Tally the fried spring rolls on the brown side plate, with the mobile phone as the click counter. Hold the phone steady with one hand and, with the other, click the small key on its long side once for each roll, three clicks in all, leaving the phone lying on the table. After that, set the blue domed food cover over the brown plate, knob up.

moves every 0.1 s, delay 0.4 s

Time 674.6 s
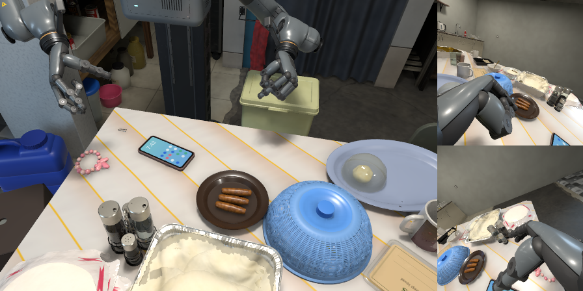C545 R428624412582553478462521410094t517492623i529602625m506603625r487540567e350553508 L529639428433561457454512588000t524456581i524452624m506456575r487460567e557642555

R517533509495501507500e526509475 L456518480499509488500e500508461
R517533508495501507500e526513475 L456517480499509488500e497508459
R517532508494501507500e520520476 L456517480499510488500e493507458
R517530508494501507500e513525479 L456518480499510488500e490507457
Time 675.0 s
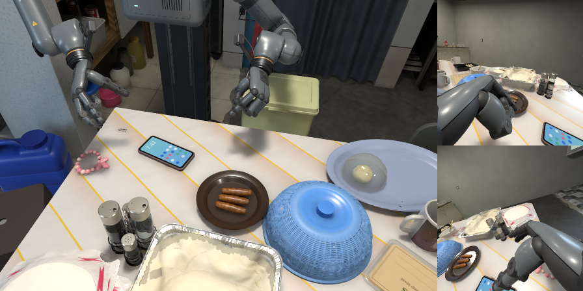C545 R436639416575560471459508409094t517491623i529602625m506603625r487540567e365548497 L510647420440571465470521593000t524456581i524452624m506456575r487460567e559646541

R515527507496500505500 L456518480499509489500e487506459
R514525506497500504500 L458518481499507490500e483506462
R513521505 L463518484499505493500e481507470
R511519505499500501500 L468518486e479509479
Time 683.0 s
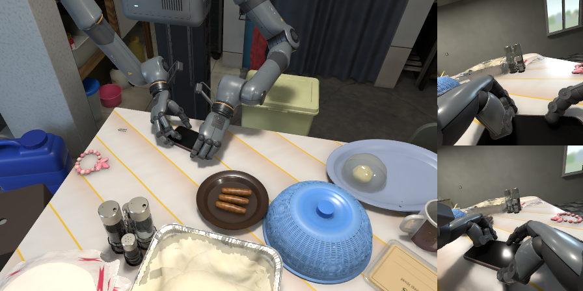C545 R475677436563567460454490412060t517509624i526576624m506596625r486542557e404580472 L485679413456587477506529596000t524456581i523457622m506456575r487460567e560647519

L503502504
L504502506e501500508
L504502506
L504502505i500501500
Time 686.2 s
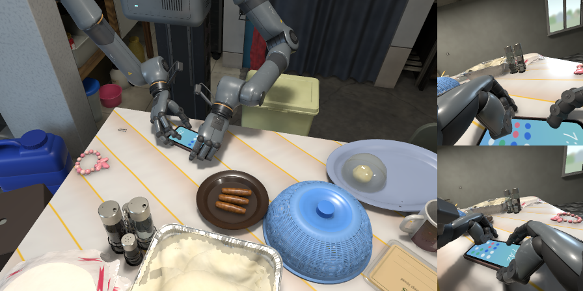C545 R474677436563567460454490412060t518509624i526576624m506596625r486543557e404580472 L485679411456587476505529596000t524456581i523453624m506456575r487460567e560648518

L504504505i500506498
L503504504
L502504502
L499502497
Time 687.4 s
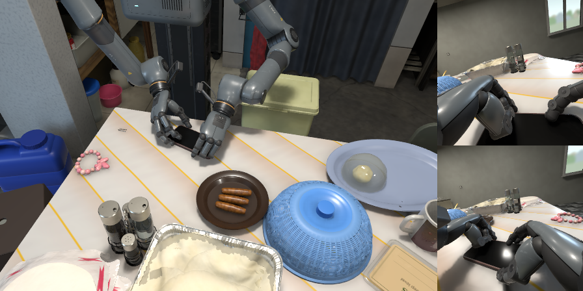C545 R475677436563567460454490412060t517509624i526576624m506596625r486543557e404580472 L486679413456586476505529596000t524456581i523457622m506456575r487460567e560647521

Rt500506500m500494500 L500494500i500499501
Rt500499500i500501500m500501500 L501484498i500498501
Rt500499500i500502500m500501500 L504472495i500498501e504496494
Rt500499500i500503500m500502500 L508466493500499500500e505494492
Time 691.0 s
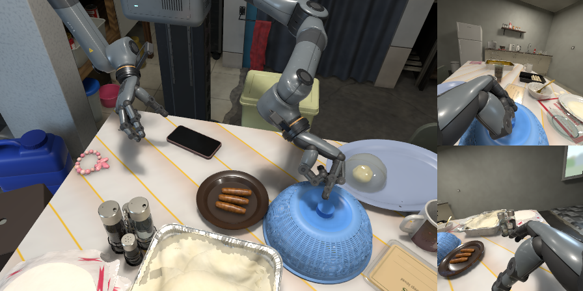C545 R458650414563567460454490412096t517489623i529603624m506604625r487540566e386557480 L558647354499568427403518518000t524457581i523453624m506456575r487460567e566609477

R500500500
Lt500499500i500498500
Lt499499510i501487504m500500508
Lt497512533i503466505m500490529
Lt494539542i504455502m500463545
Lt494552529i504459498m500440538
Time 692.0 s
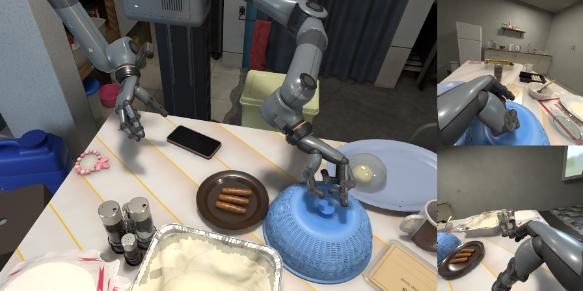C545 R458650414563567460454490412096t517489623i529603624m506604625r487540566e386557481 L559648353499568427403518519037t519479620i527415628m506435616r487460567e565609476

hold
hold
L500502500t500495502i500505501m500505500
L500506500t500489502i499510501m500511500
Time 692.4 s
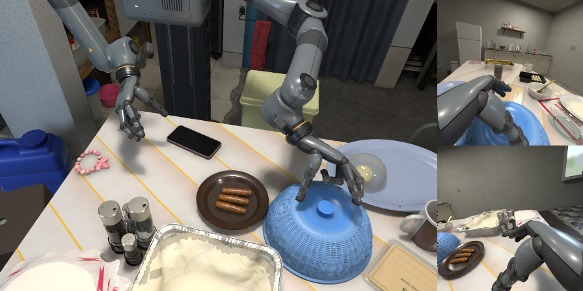C545 R458650414563567460454490412096t517489623i529603624m506604625r487540566e386557481 L559648353499568427403518519096t517512622i529396624m506396625r487460567e565609476

L501509501t500488501i499510500m500512500e499499498
L501509501t500489500i499508499m500512500e500497499
L501508501500500501500i499508499m500512500e500497499
L500508501i499511500m500512500e499499498
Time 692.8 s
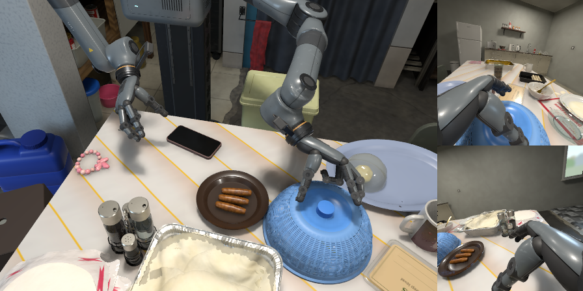C545 R458650414563567460454490412096t517489623i529603624m506604625r487540566e386557481 L559649353499568427403518519095t517510623i529399625m506396624r487460567e565609476

L500507500t499497498i499512500m500512500e498500497
L500506500t499492500i500505500m500505500e499500499
L500506500t499489500i500504500m500504500e499500499
L501506500i500504499m500504499r500500499e499500499
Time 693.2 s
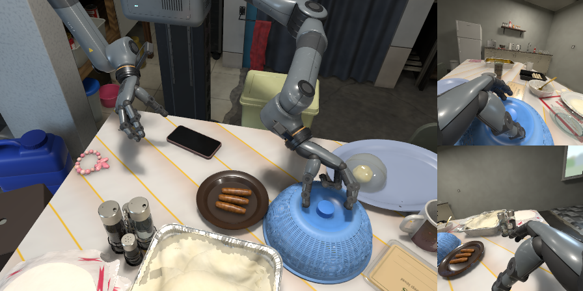C545 R458650414563567460454490412096t517489623i529603624m506604625r487540566e386557480 L560653353498568427403517519067t517496625i527412625m506412625r487460567e565608476

L500505500t500480497i499512498m500511497r500500497e499499498
L499503500t502468493i499517497m500516496
L499502500t500501500i500498501m500498501r500500501
L500502500t499511502i501491502m500493502
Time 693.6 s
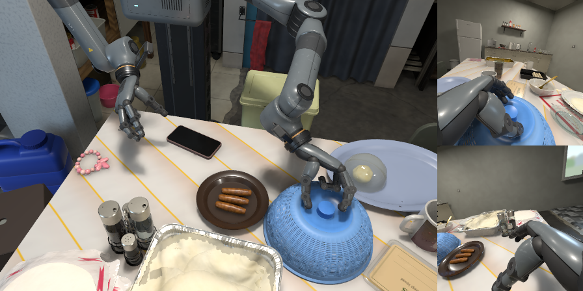C545 R458650414563567460454490412096t517489623i529603624m506604625r487540566e386557480 L560655353498568427403517519050t517488624i527421625m506421625r487460567e565608475

L500503500t499514502m500493502
L500503500t499509501m500497501r500500501
Lt498507500
L500503500
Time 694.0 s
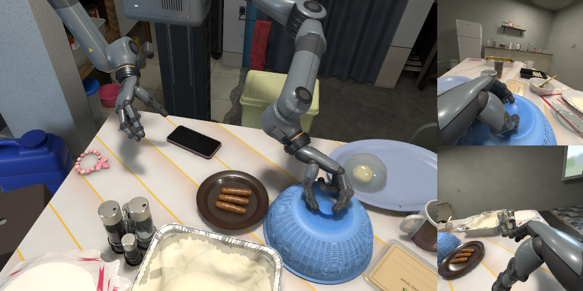C545 R458650414563567460454490412096t517489623i529603624m506604625r487540566e386557480 L560656353498568427403517519032t518476623i526429624m506426624r487460565e564608475

hold
Lt497503500
hold
hold
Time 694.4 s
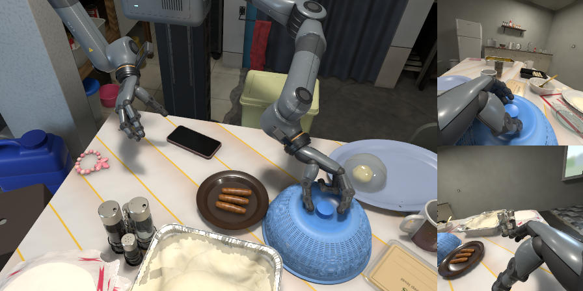C545 R458650414563567460454490412096t517489623i529603624m506604625r487540566e386557480 L560656353498568427403517519046t518485624i526423625m506421625r487460567e564608475

Lt497501500
Lt499496500i500505500m500505500
L500503500t499489500i499511500m500511500
Lt500488500i499513500m500513500
Lt499488500i499508500m500512500
Lt499495500i499506500m500500499
Lt500494498i500502499m500504498
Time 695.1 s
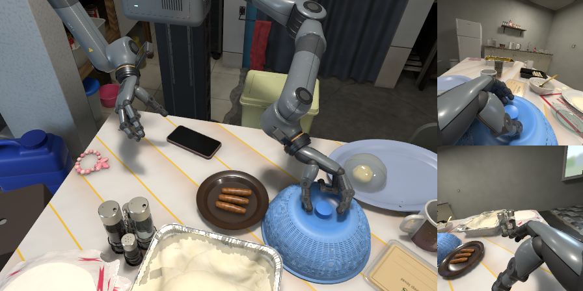C545 R458650414563567460454490412096t517489623i529603624m506604625r487540566e386557480 L560657353498568427403517519047t517486624i526424625m506422625r487460567e564608475

Lt500488496i500504498m500508496r500500497
L501503500t500484495i500506497m500512495
Lm500511496r500500497
Lt501483496i500504499m500512496r500500497
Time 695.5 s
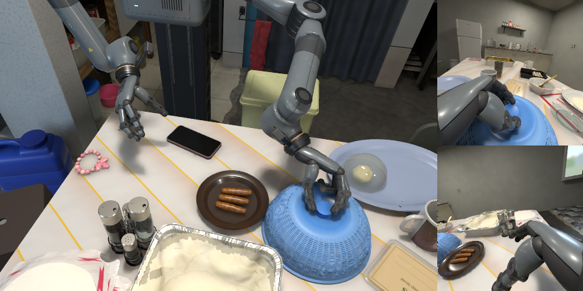C545 R458650414563567460454490412096t517489623i529603624m506604625r487540566e386557480 L560656353498568427403517519028t518478625i525436625m506431626r487460567e564608475

L501504500r500500497
Lm500511497r500500497
L500505500
Lr500499497
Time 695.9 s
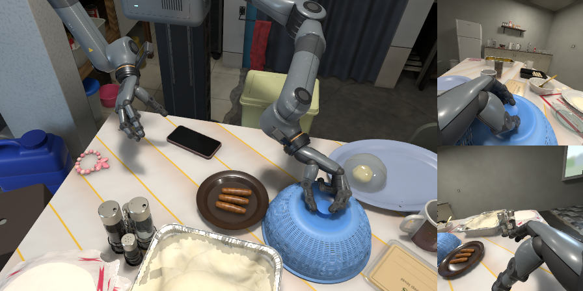C545 R458650414563567460454490412096t517489623i529603624m506604625r487540566e386557480 L560656353498568427403517519025t518476623i525439623m506430625r487460563e564608475

L500505500
hold
L501503500r500499498
L503499499
L504492498
L505482498m500513496r500499500
L503473499
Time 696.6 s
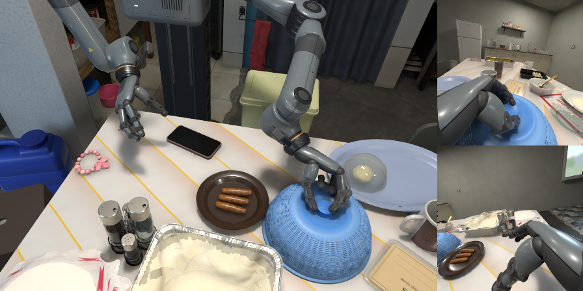C545 R458650414563567460454490412096t517489623i529603624m506604625r487540566e386557480 L560656353498568427403518518025t518476623i525439624m506430625r487459558e564608475

L499468501
L495467502
L495469502
L495474502
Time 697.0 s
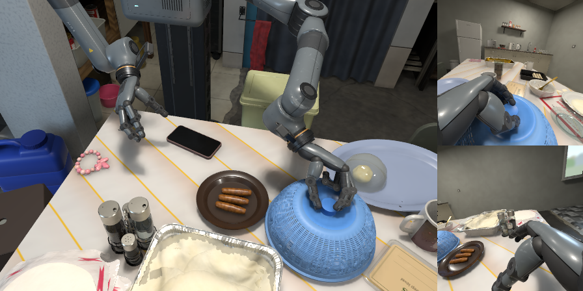C545 R458650414563567460454490412096t517489623i529603624m506604625r487540566e386557480 L561652352498568427403517518025t517476623i525439624m506430625r486457556e565606475

L495478502
L496484501
L499492501
hold
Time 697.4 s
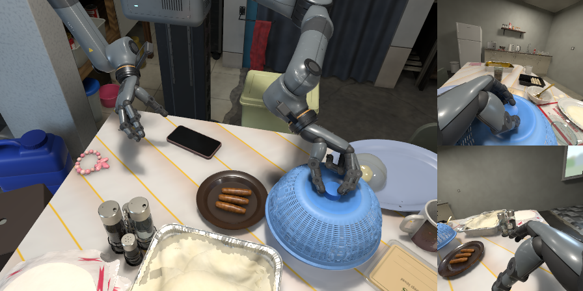C545 R458650414563567460454490412096t517489623i529603624m506604625r487540566e386557480 L560638353498568427403517518025t517476623i525439624m506430625r486457557e567601476

L500500500
hold
L497499501
L491499504
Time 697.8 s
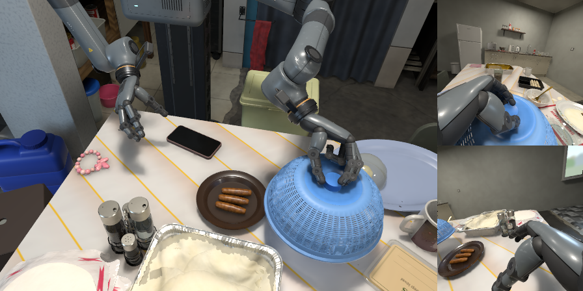C545 R458650414563567460454490412096t517489623i529603624m506604625r487540566e386557480 L559633354498568427403517518025t518476623i525439624m506430625r486457557e567598476

L484499508
L478500511
L472500513
L465500515
L461500517
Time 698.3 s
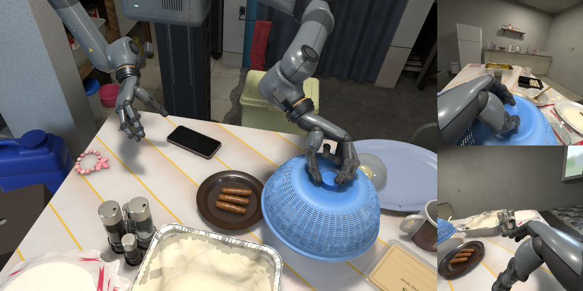C545 R458650414563567460454490412096t517489623i529603624m506604625r487540566e386557480 L556633355498568427403517519025t518476623i525439624m506430625r486457557e567598476

L460500518
L459500518
L458500518i500502500
L458501519e491499489
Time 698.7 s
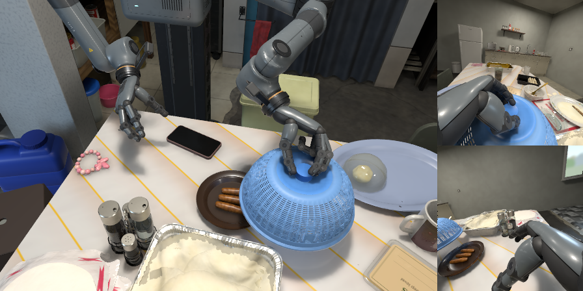C545 R458650414563567460454490412096t517489623i529603624m506604625r487540566e386557480 L545633360498568427403517518025t518476623i525439624m506430625r486457557e567599476

L459504518e488495486
L464510516e486494485
L473522512e488493487
L483530508e489495489
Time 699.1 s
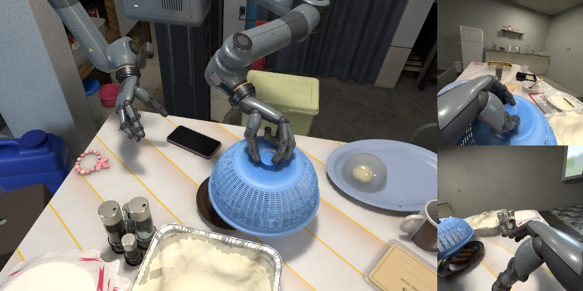C545 R458650414563567460454490412096t517489623i529603624m506604625r487540566e386557480 L525633369498568427403517518025t518476623i525439624m506430625r486457557e564601473

L493530503e492501493
L498528501e494501495
L500524501e495501496
L500519501e496503497
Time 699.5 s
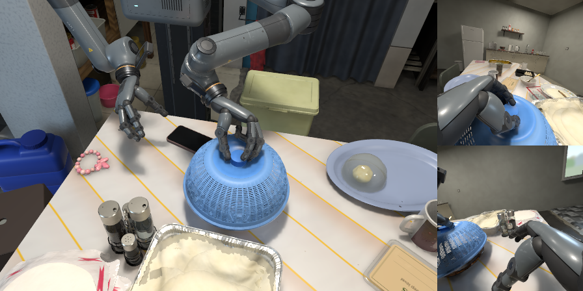C545 R458650414563567460454490412096t517489623i529603624m506604625r487540566e386557480 L512640375498568427403517518025t518476623i525439624m506430625r486457557e559598467

L500515501
L500510500
L500507500
L500504500e498497498
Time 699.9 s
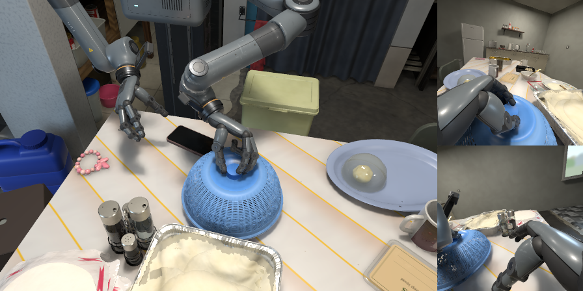C545 R458650414563567460454490412096t517489623i529603624m506604625r487540566e386557480 L511652376498568427403517518025t518476623i525439624m506430625r486457557e556598464

L500502500e497494497
L500501500e497494497
hold
hold
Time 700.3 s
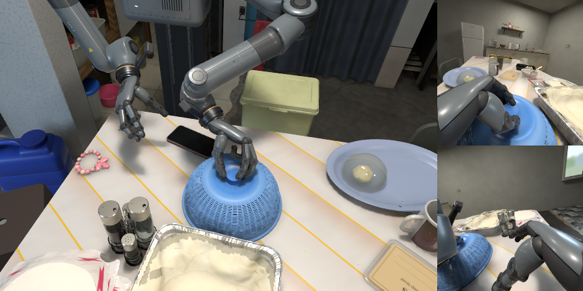C545 R458650414563567460454490412096t517489623i529603624m506604625r487540566e386557481 L511656376498568427403517518025t517476623i525439624m506430625r486457557e555600464

hold
Lt501490498i500501500m500508498
Lt500498500i500501500m500501500
Lt500501500i500499500m500499500
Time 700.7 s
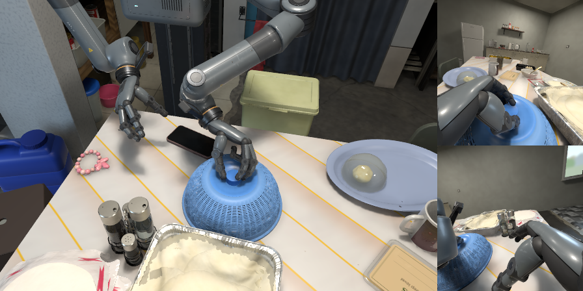C545 R458650414563567460454490412096t517489623i529603624m506604625r487540566e386557480 L511656376498568427403517518025t517476623i525439624m506430625r486457557e554598463

Lt500501500i500498500m500498500
Lt500502500i500497500m500498500
Lt500503500i500497500m500498500
Lt499508500i501487500m500494499r500501503
Lt499513500i502480500m500490499r500501505
Lt498513499i501484500m500494499r500501505
Lt498510500i501494501m500499500r500501505
Lt498507500r500501505
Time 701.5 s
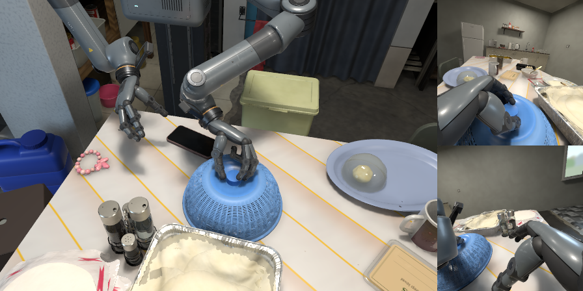C545 R458650414563567460454490412096t517489623i529603624m506604625r487540566e386557480 L511656376498568427403517518031t518479623i525436624m506426626r486457557e554598463

Li500502500r500501504
Lt498503500
Lt498501500
Lt498500500
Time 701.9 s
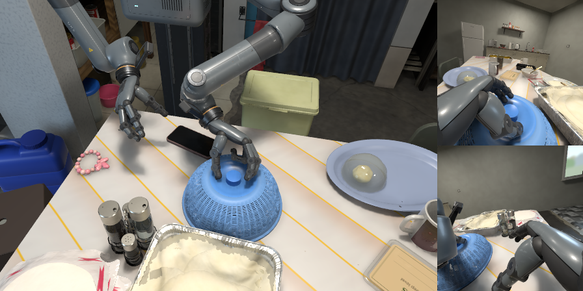C545 R458650414563567460454490412096t517489623i529603624m506604625r487540566e386557480 L511656376498568427403517518054t518490623i527419625m506420625r487459563e554598463

L500500500t498499500
L500499500t498499500
L500497500t498498500
L500495500t499498500
L500490500t500497500
L500483500t501497500
L500475502t501497500
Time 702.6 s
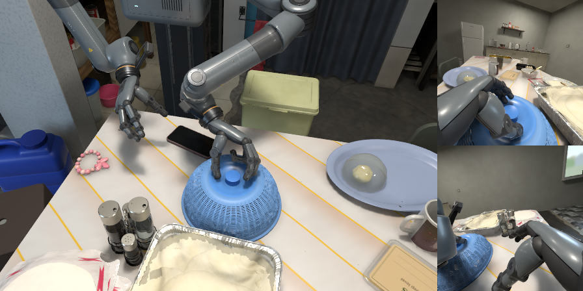C545 R458650414563567460454490412096t517489623i529603624m506604625r487540566e386557480 L511656376498568427403517519054t516491624i526421624m506420625r487460566e554598463

L501471508
L504471518
L507474525
L507481528
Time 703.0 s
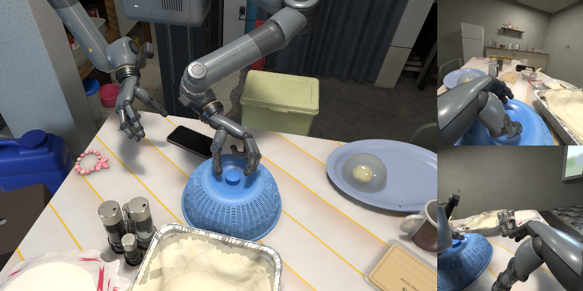C545 R458650414563567460454490412096t517489623i529603624m506604625r487540566e386557480 L511651376498568427403517518050t516488624i526421624m506420625r487460566e555596463

L507486527
L506490523
L504493518
L503495513
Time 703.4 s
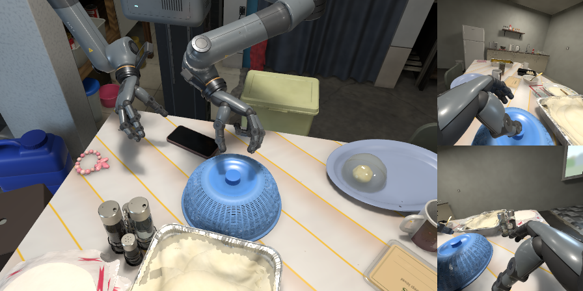C545 R458650414563567460454490412096t517489623i529603624m506604625r487540566e386557480 L513639384498568427403517518049t516487624i527421624m506420625r487460566e560589468

L502496509
hold
hold
hold
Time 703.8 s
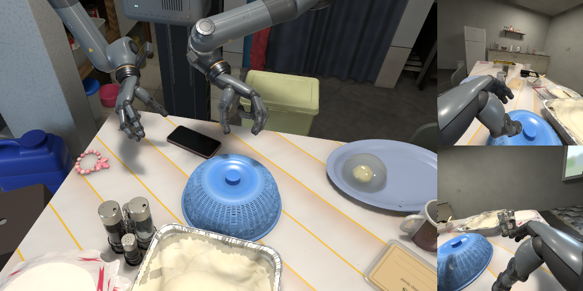C545 R458650414563567460454490412096t517489623i529603624m506604625r487540566e386557480 L515635394498568427403517519049t516487624i527421624m506420625r487460566e565585473

hold
hold
hold
hold
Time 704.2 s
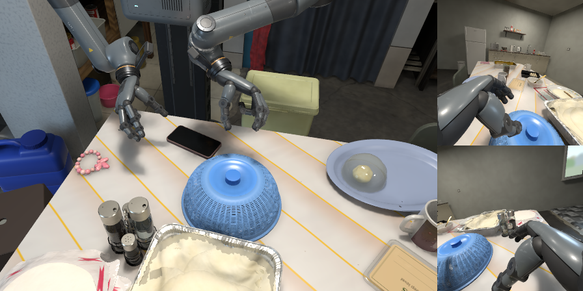C545 R458650414563567460454490412096t517489623i529603624m506604625r487540566e386557480 L516634395498568427403517518049t516487624i527421624m506420625r487460566e566584475

hold
hold
hold
hold
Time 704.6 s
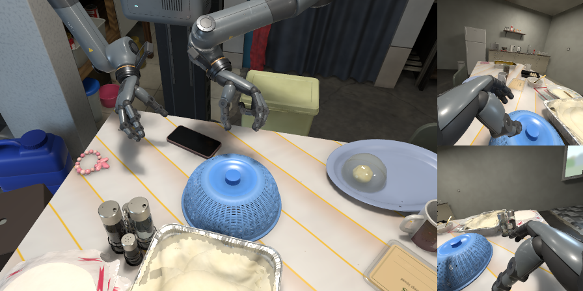C545 R458650414563567460454490412096t517489623i529603624m506604625r487540566e386557480 L516634395498568427403517518049t516487624i527421624m506420625r487460566e566584475

hold
hold
hold
hold
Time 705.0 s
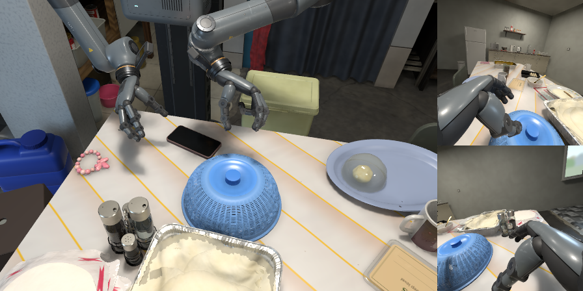C545 R458650414563567460454490412096t517489623i529603624m506604625r487540566e386557480 L516634395498568427403517518049t516487624i527421624m506420625r487460566e566584475

done
